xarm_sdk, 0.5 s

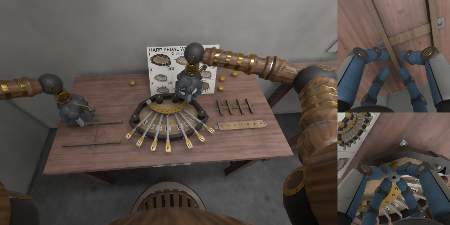R 625 -146 130, 0 0 -100, -100 10 0, 22, tips 0 -20 179, 21 0 178, 0 21 179, -21 0 178. L 554 422 78, 0 -1 -100, -91 -41 0, 38, tips 0 29 179, 29 0 179, -1 -29 178, -28 0 179. Base. Head -4 58. Camera 106 -4 818, 52 -4 -85, -8 -100 0
right.set_servo_cartesian([625.1, -146.5, 129.6, 179.8, 0.1, -95.7])
right.set_gripper_position(96)
right.move_thumb(0.0, -20.4, 179.1)
right.move_index(21.3, -0.2, 178.2)
right.move_middle(-0.4, 21.2, 179.0)
right.move_ring(-20.5, 0.1, 178.5)
left.set_servo_cartesian([553.6, 422.1, 77.8, -180.0, -0.5, -65.7])
left.set_gripper_position(165)
left.move_thumb(0.0, 28.9, 178.5)
left.move_index(28.6, -0.1, 178.6)
left.move_middle(-0.7, -28.6, 178.4)
left.move_ring(-28.4, 0.0, 178.8)
base.move(0.0, 0.0, 0.0)
head.move(-4.4, 58.1)

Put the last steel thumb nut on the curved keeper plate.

right.set_servo_cartesian([622.3, -146.9, 119.0, 179.8, 0.1, -95.7])
right.set_gripper_position(32)
right.move_thumb(0.0, -11.5, 174.8)
right.move_index(11.4, -1.5, 173.3)
right.move_middle(-1.0, 8.4, 172.2)
right.move_ring(-8.9, 1.7, 172.7)
left.set_servo_cartesian([553.6, 422.2, 77.7, -180.0, -0.4, -65.7])
left.move_thumb(0.0, 28.3, 178.5)
left.move_index(28.3, -0.8, 178.7)
left.move_middle(-0.1, -28.7, 178.1)
left.move_ring(-28.2, 0.7, 178.1)
